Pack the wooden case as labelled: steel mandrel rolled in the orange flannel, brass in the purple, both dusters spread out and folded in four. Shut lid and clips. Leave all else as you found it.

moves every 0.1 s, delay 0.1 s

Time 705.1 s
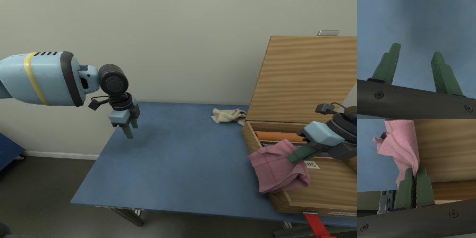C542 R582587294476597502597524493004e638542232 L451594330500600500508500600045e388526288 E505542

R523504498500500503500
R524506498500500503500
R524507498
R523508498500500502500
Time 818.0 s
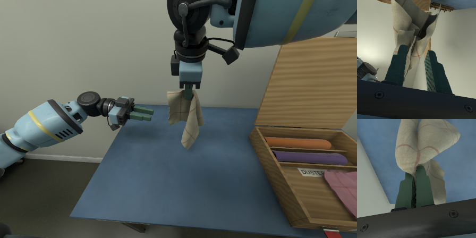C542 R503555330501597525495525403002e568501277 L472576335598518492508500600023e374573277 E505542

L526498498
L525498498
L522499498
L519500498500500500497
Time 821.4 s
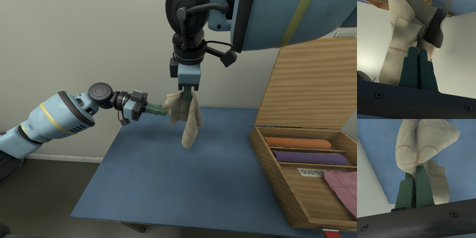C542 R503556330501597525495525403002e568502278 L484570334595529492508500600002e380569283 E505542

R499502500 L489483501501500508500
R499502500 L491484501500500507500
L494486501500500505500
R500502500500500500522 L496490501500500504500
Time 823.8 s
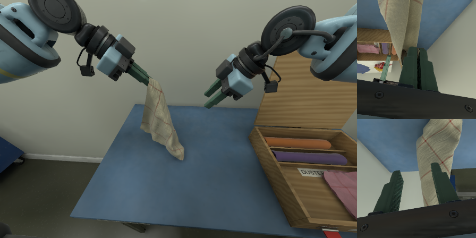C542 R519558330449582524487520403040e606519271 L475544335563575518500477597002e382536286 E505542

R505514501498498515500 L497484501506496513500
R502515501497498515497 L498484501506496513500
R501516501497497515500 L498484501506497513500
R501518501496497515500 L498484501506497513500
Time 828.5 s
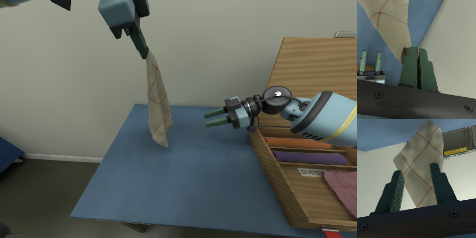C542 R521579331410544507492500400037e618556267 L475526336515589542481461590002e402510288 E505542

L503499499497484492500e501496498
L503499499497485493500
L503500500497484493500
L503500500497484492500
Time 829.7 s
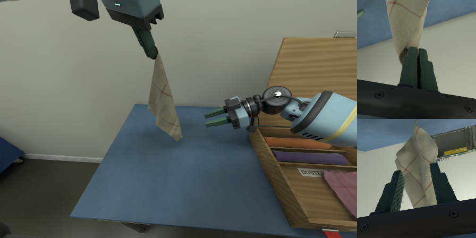C542 R521579331410544507492500400037e618556267 L479525336517589542417490555002e404507287 E505542

L503500500497485492500
L503500499497484492500
L504500499497484492500
L503500499497485493500e502496498
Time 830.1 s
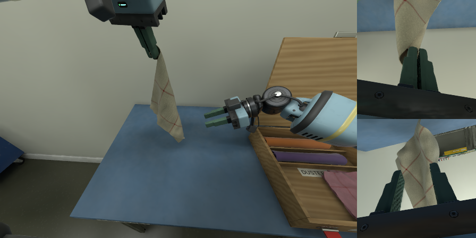C542 R521579331410544507492500400037e618556267 L480525335518589542406502534002e405507287 E505542

L503500500496485493500
L503499499496484492500
L503499499497484492500
L503499499497485492500
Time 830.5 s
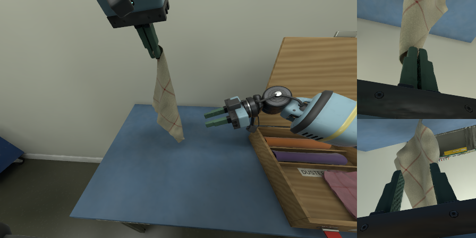C542 R521579331410544507492500400037e618556267 L481525335518590541402513514002e405506287 E505542

L503500499497485493500
L503500500497485493500
L503500500497487494500e501496498
L502500500498490495500
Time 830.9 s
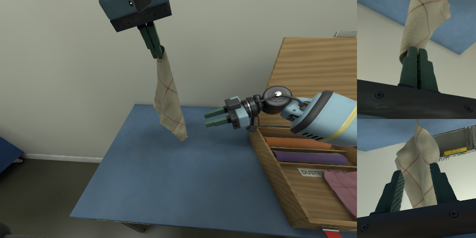C542 R521579331410544507492500400037e618556267 L483525335519589541403524491002e406505287 E505542

L501500499499493497500
hold
L500500500500499499500
hold
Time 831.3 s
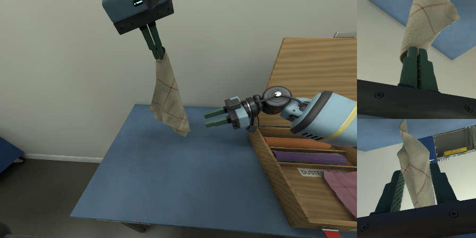C542 R521579331410544507492500400037e618556267 L483525335519589541406529480002e406505286 E505542

hold
hold
hold
hold
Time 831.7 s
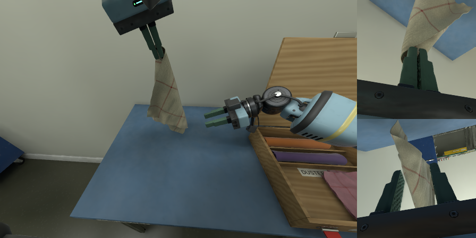C542 R521579331410544507492500400037e618556267 L483525335519589541407529480002e406505286 E505542

hold
hold
hold
hold
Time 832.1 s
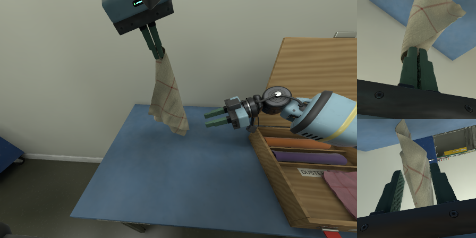C542 R521579331410544507492500400037e618556267 L483525335519589541407529480002e406505286 E505542

hold
hold
hold
hold
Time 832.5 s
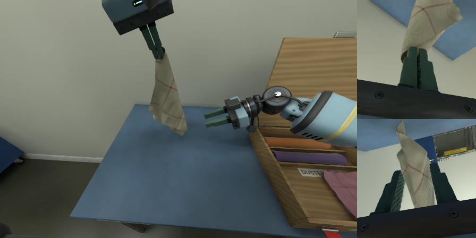C542 R521579331410544507492500400037e618556267 L483525335519589541407529480002e406505286 E505542

hold
hold
hold
hold
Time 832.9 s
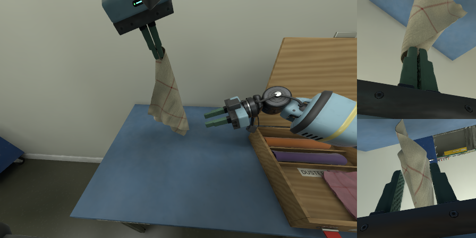C542 R521579331410544507492500400037e618556267 L483525335519589541407529480002e406505286 E505542

hold
hold
hold
hold
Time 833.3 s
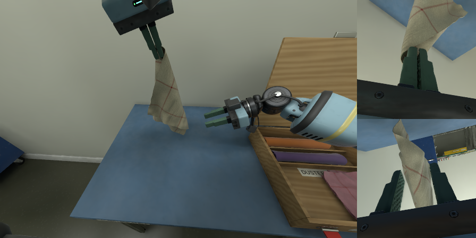C542 R521579331410544507492500400037e618556267 L483525335519589541407529480002e406505286 E505542

hold
hold
hold
hold
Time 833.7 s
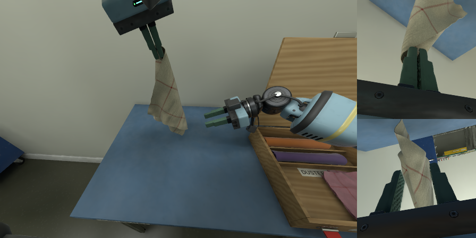C542 R521579331410544507492500400037e618556267 L483525335519589541407529480002e406505286 E505542

hold
hold
hold
hold
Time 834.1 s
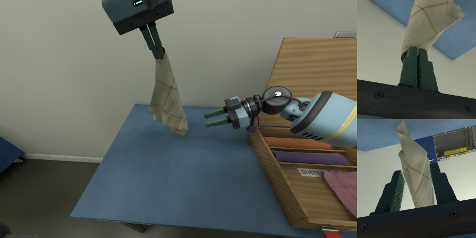C542 R521579331410544507492500400037e618556267 L483525335519589541407529480002e406505286 E505542

hold
hold
hold
hold
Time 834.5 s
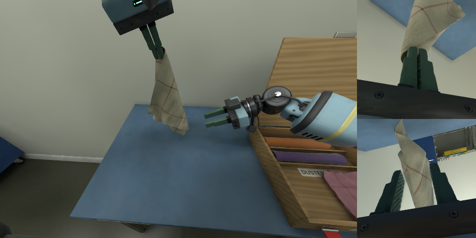C542 R521579331410544507492500400037e618556267 L483525335519589541407529480002e406505286 E505542

hold
hold
R500499500 L500500500501507503500
R499498501500500500497 L500500500503514506500
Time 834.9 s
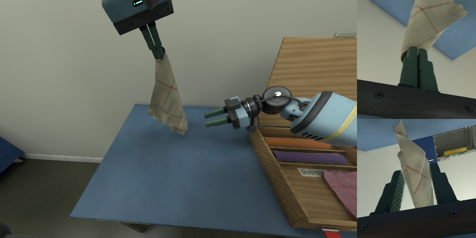C542 R521579331410544507492500400037e618556267 L483525335519589541407529480002e406505286 E505542

R499497501500500501500 L501500500504518508500
R499497501 L500500500504521510500
R499497501500500501500 L500500500505523511500
R499495501500500501500 L500500500506525511500e500500500
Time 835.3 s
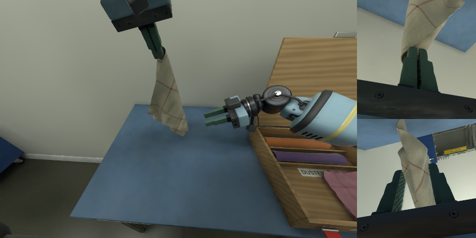C542 R521578331410543507492500400034e617556268 L483525335519589541402516511002e406506288 E505542

R499495501500500501500 L500500500506527512500
R499495502500500501500 L500499500506528513500
R498496502500500501500 L500500500506530514500
R498496502500500501500 L500500500506531515500
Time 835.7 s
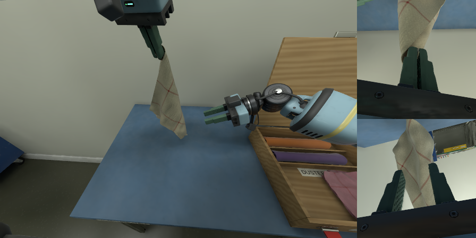C542 R520576332409542507492500400034e617556268 L483525335519589541413496549002e406507288 E505542

R499495501500500502500 L500500500507532515500e500501501
R499495501 L500500500507533515500
R499496501 L500500500507534515500
R498496501500500501497 L500501500507534515500
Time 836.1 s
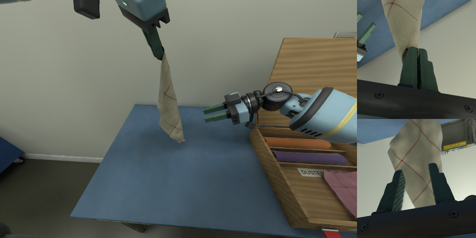C542 R520575333409540507492500400034e617556268 L483525335519589541444475579002e407508289 E505542

R498495502 L500500500507534515500e500501500
R499496502500500501500 L500500500507534516500
R499495501501500501500 L500499500507534516500
R499495501501500502500 L501500500507534515500
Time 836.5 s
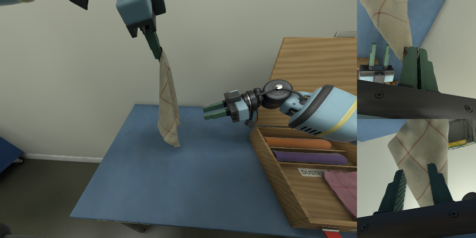C542 R519573333408539507492499400031e616556269 L483525335519589541496459591002e407508289 E505542

R498496502 L500501500507533514500e499501501
R498496502 L500500500507532514500
R499495501500500501500 L499499500507531514500
R499496501 L500500500506529514500
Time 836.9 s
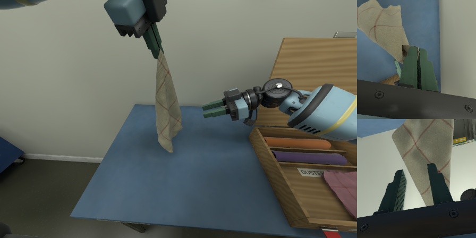C542 R518571334407537507492500400031e616556270 L484525335519589541554456572002e407510290 E505542

R499496501500501501500 L500500500506528513500
R499495501500500501500 L500500500506526512500
R499496501500500501500 L500500500505524511500e499500499
R499496502500500501500 L500500500504522510500
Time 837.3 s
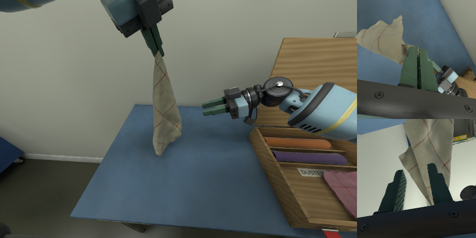C542 R518569334407536508492500400031e615556270 L483525335519589541582463544002e407511291 E505542

R499497501500500501500 L500500500504520508500
R499498501500500501500 L500500500504517507500
L500500500502510504500
hold
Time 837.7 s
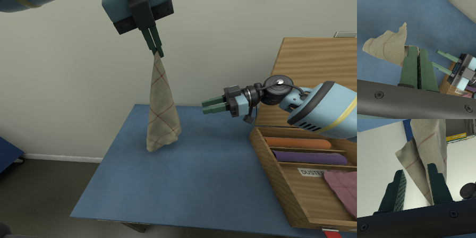C542 R518567335406534507492500400031e615556270 L483525335519589541595473515002e407511291 E505542

hold
hold
hold
hold
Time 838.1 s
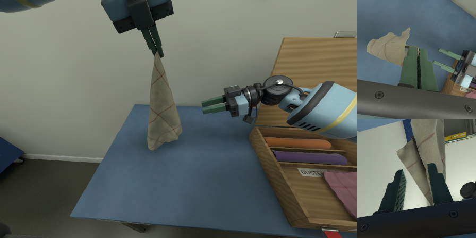C542 R517567335406534508492500400031e615556270 L483525335519589541596474512002e407511291 E505542

hold
hold
hold
hold
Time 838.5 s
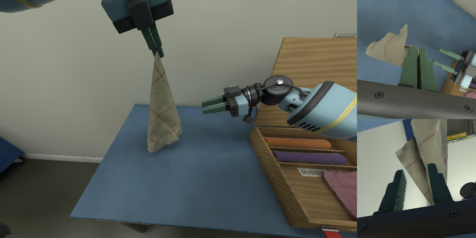C542 R517568335406534508492500400031e615556270 L483525335519589541596474512002e407511291 E505542

hold
hold
hold
hold
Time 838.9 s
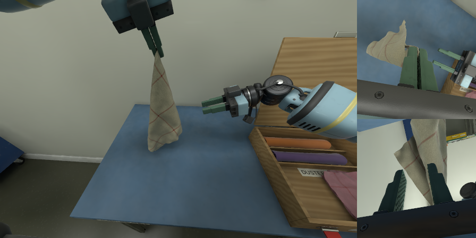C542 R517568335406534508492500400031e615556270 L483525335519589541596474512002e407511291 E505542

hold
hold
hold
hold
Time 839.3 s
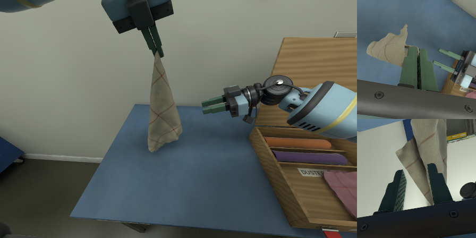C542 R517568335406534508492500400031e615556270 L483525335519589541596474512002e407511291 E505542

hold
hold
hold
hold
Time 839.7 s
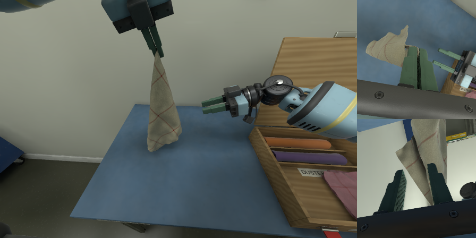C542 R517567335406534508492500400031e615556270 L483525335519589541596474512002e407511291 E505542

hold
hold
hold
hold
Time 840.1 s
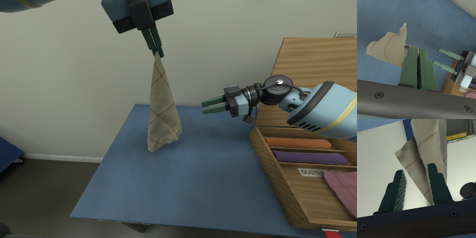C542 R517567335406534508492500400031e615556270 L483525335519589541596474512002e407511291 E505542

hold
hold
L500500500500503501500
R500500501500499500500 L500500500500506501500
L500500500500508500500
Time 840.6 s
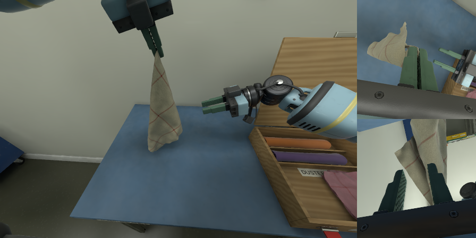C542 R518568335406534507492500400031e615556270 L483525335520589540596474510002e407511291 E505542

R500500502500499500500 L499500500500511499500
R500500503500498499500 L500500500500513499500
R499500503500498499500 L500501500500514500500e495504500
R499500503500498500500 L500500500500515500500
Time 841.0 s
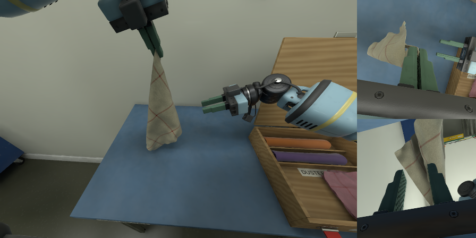C542 R517567336406535505495500400031e614556271 L483525335527589536596474493002e406514292 E505542

R500501503500498500500 L500500500500515500500
R500501503500498499500 L500500500500514500500
R500501503500498499500 L500500500500514500500
R499500504500498500500 L500499500500515499500
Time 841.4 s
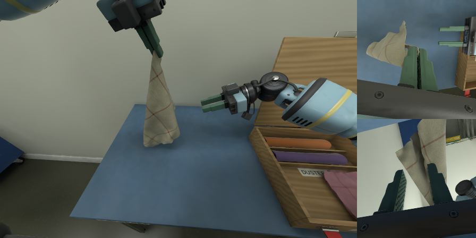C542 R517568337407536502498500400031e612556273 L483525334534589530593474473002e404516292 E505542

R500500504500498500500 L500500500500515499500
R500501503500498499500 L500501500500515500500
R499501504500498499500 L501500500500515500500
R499501504 L501500500500515500500e502503502
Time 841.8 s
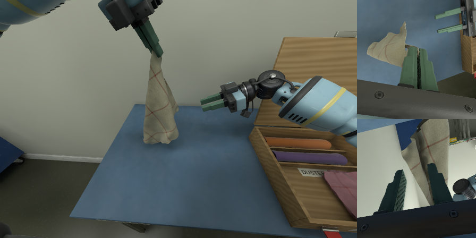C542 R517568339407536499501500400031e609556275 L483525335541589520582474450002e405519294 E505542

R500501504500498500500 L500500500500514500500
R500501504 L500500500500514500500
R499501504500498499500 L500500500500515500500
R500501504500498499500 L500500500500514500500
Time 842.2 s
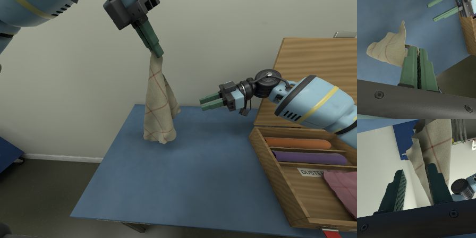C542 R517569341407537496504500400031e606556277 L483525335544589511570474433002e406521295 E505542

R499501504 L500500500500512500500
R500500503500499500500 L500500500500509500500
R500500502 L500500500500506500500
L500500500500503500500
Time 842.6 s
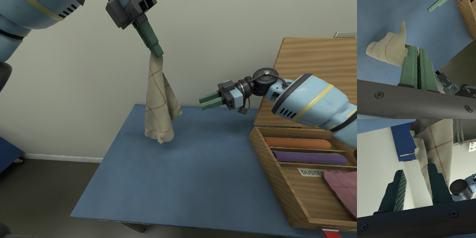C542 R517569342407537495506500400031e605556279 L483525335545589504559474424002e408522296 E505542

hold
hold
hold
hold
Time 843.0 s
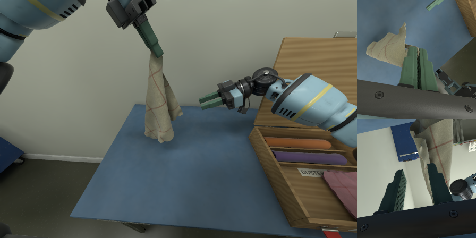C542 R517569342407537495506500400031e604556279 L483525335545589504559474424002e408522296 E505542

hold
hold
hold
hold
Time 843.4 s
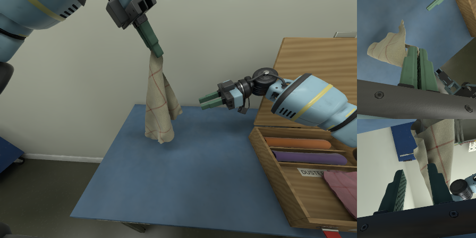C542 R517569342407537495506500400031e604556279 L483525335545589504559474424002e408522296 E505542

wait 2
R495501500
R488503500
R481505500
R478506501500500500503
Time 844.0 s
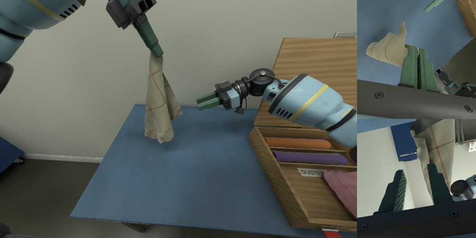C542 R513570342407537495506500400031e603556279 L483525335545589504559474424002e408522296 E505542

R477506501
R477506500
R479506499
R481507499
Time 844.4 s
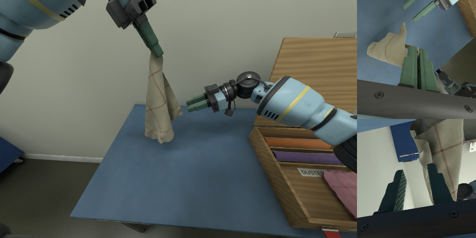C542 R503572342407537495506500400034e597557283 L483525335545589504559474424002e408522296 E505542

R483507500
R485506500500500499500
R488505499e493497504
R491504498
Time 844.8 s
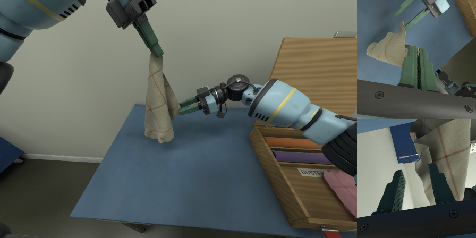C542 R496575342408538495506500400034e594558284 L483525335545589504559474424002e408522296 E505542

R494503499
R496503499
hold
hold
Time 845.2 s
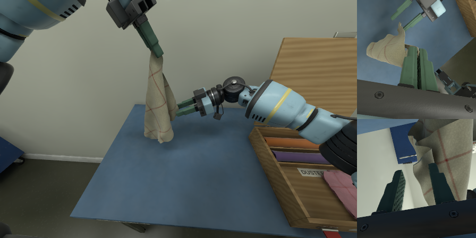C542 R494576342408538495506500400034e592558285 L483525335545589504559474424002e408522296 E505542

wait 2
R499500499
R497501497
R495502495
R494502495
R496501497
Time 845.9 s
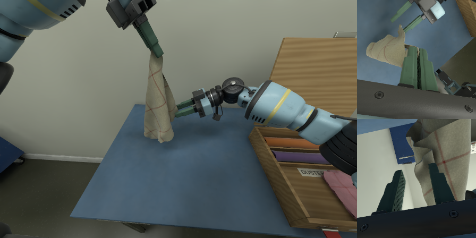C542 R493577340408538495506500400034e593558285 L483525335545589504559474424002e408522296 E505542

hold
hold
R500500500500500500490
hold
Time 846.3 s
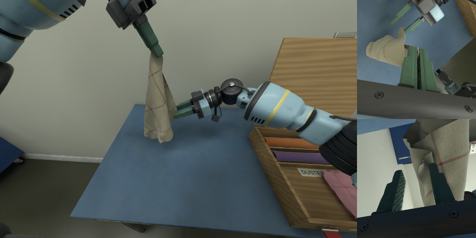C542 R492577340408538495506500400028e593558285 L483525335545589504559474424002e408522296 E505542

hold
hold
R500500500500500500489
R499501499
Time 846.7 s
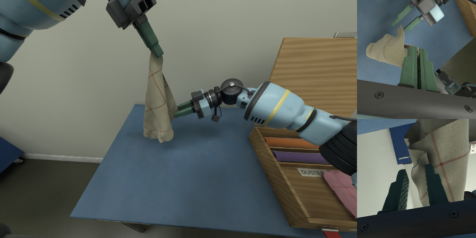C542 R492577340408538495506500400018e593558285 L483525335545589504559474424002e408522296 E505542

R498501499
hold
hold
hold
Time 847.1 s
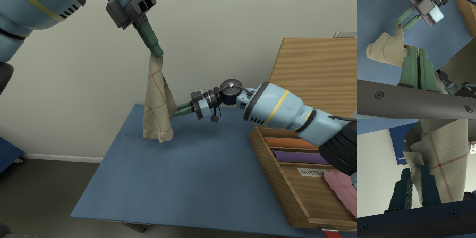C542 R491577340408538495506500400013e592558285 L483525335545589504559474424002e408522296 E505542

hold
hold
hold
R500500500500500500493
R500500500500500500493
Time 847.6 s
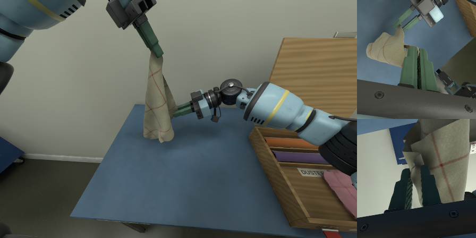C542 R491577340408538495506500400005e592558285 L483525335545589504559474424002e408522296 E505542

hold
R500500500500500500495
hold
hold
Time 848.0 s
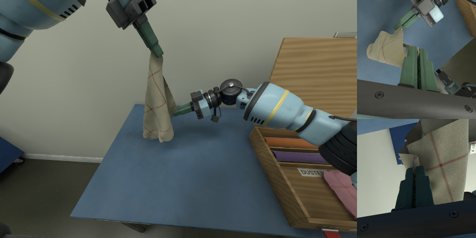C542 R491577340408538495506500400002e592558285 L483525335545589504559474424002e408522296 E505542

hold
hold
hold
hold
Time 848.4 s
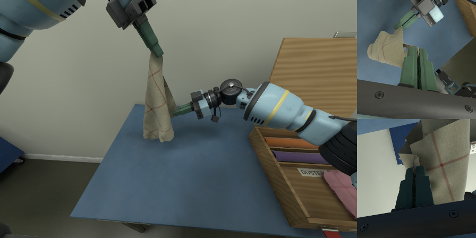C542 R491577340408538495506500400002e592558285 L483525335545589504559474424002e408522296 E505542

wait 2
R502500500 L499501500499498500500
R504500499501500498500 L498501500498495500500
R507499498501500496500 L496501500496491500500
R509498497501501495500 L495501499495488500500e494496497
